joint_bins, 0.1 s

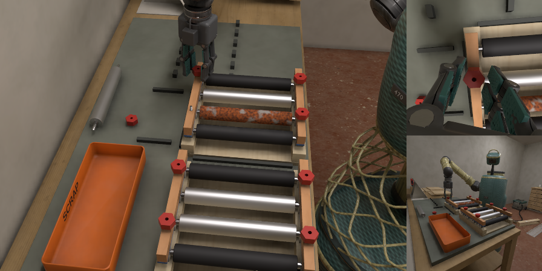R joints 143 42 40 114 -58 -69 7, 658 -222 130, 1 0 -100, -67 74 0, 38. Torso joints 433. Base. Camera 977 692 814, -25 -68 -69, -94 34 0

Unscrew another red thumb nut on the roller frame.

132 123 122 128 132 133 169 87 127 128 128 128
